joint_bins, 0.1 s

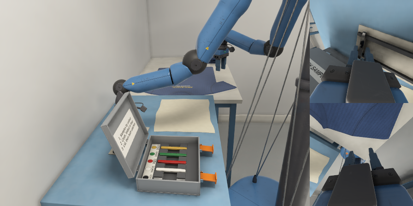R joints -2 8 100 0 -108 2, 480 -201 132, 0 0 -100, 0 -100 0, 45. L joints 47 25 54 -29 -82 -3, 333 648 41, -37 31 -88, 54 -70 -47, 23. Torso joints 821. Base. Camera -414 1058 579, 72 -56 -41, -64 -77 -7

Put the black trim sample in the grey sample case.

128 128 128 128 128 128 121 129 129 123 128 132 129 63 128 128 128 128
